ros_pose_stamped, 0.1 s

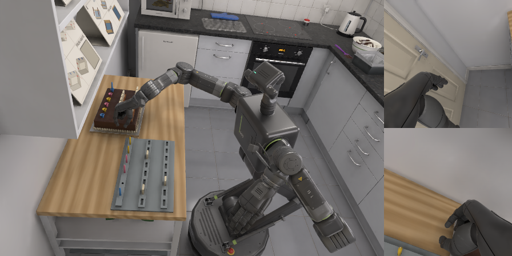R 652 -199 133, 16 16 -97, 93 -35 10, 9, tips 15 30 124, 15 64 125, 7 43 74, -10 41 66, -21 39 59. L 343 432 258, 0 -1 -100, -91 -42 0, 96, tips 15 12 123, 21 -106 124, 4 -106 125, -13 -107 122, -28 -104 102. Base. Camera 726 831 999, -30 -71 -64, -95 28 12
right_pose: {position: {x: 0.6519, y: -0.1989, z: 0.1326}, orientation: {x: -0.812, y: -0.572, z: -0.113, w: 0.019}}
right_gripper: {position: 0.0090}
right_thumb: {thumb_x: 0.0153, thumb_y: 0.0297, thumb_z: 0.1240}
right_index: {index_x: 0.0150, index_y: 0.0642, index_z: 0.1255}
right_middle: {middle_x: 0.0067, middle_y: 0.0434, middle_z: 0.0740}
right_ring: {ring_x: -0.0100, ring_y: 0.0408, ring_z: 0.0656}
right_little: {little_x: -0.0214, little_y: 0.0387, little_z: 0.0593}
left_pose: {position: {x: 0.3435, y: 0.4324, z: 0.2584}, orientation: {x: 0.843, y: -0.538, z: 0.002, w: 0.004}}
left_gripper: {position: 0.0960}
left_thumb: {thumb_x: 0.0151, thumb_y: 0.0120, thumb_z: 0.1231}
left_index: {index_x: 0.0211, index_y: -0.1057, index_z: 0.1242}
left_middle: {middle_x: 0.0040, middle_y: -0.1062, middle_z: 0.1253}
left_ring: {ring_x: -0.0125, ring_y: -0.1069, ring_z: 0.1215}
left_little: {little_x: -0.0281, little_y: -0.1044, little_z: 0.1022}
base: {forward: 0.0000, left: 0.0000, turn_left: 0.000}

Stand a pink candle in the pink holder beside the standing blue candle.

right_pose: {position: {x: 0.6500, y: -0.1400, z: 0.1235}, orientation: {x: -0.797, y: -0.592, z: -0.115, w: 0.022}}
right_gripper: {position: 0.0087}
right_thumb: {thumb_x: 0.0154, thumb_y: 0.0300, thumb_z: 0.1239}
right_index: {index_x: 0.0157, index_y: 0.0632, index_z: 0.1254}
right_middle: {middle_x: 0.0066, middle_y: 0.0435, middle_z: 0.0737}
right_ring: {ring_x: -0.0097, ring_y: 0.0406, ring_z: 0.0649}
right_little: {little_x: -0.0208, little_y: 0.0388, little_z: 0.0592}
left_pose: {position: {x: 0.3432, y: 0.4325, z: 0.2583}, orientation: {x: 0.843, y: -0.538, z: 0.003, w: 0.004}}
base: {forward: -0.0001, left: -0.0001, turn_left: 0.000}
